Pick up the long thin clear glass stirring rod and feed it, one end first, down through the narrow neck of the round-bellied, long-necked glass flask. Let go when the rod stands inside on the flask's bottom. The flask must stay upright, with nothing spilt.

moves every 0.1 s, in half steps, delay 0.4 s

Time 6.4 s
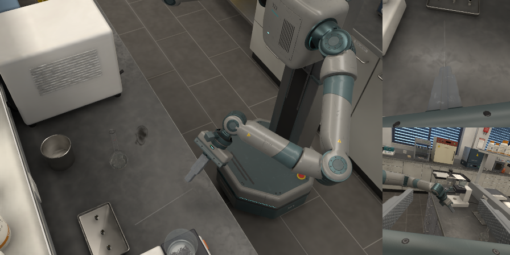C551 R510699574516514402402493482128e481767667 L499799434443575465432481571000e615767426

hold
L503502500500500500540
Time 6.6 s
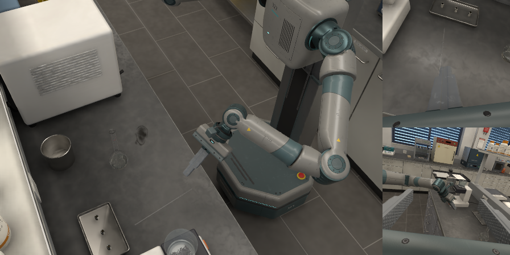C551 R510699574516514402402493482128e481767667 L498791435442575467428473563000e613765426

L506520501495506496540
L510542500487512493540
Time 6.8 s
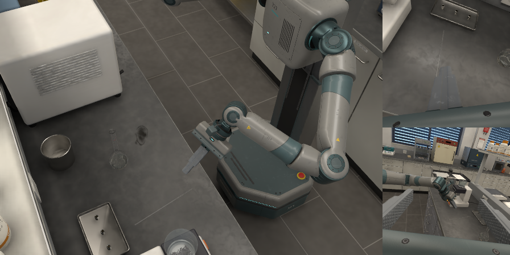C551 R510699574516514402402493482128e481767667 L498789435442575467427470561000e612764426

L513568500479518489511
L516588501473522485500
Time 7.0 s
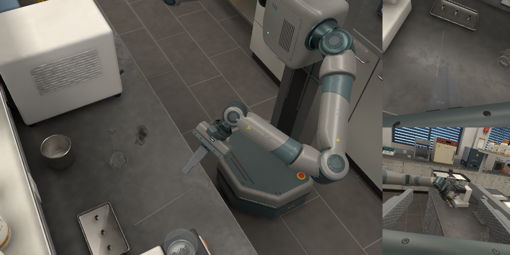C551 R510699574516514402402493482128e481767667 L498789435442575467427470561000e612764426

L516596501471526482500
L514596499470526480500
